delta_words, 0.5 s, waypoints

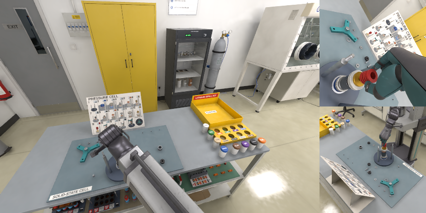R -231 556 423, 15 98 11, -59 0 81, 6, tips 15 32 121, 16 73 123, 7 32 70, -8 29 64, -17 31 56. Base. Camera 757, 0 57 82, 100 0 0

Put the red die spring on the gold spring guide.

R down 12 close 6t501514495i501486497m500500501r499500499l500500501 B500500500
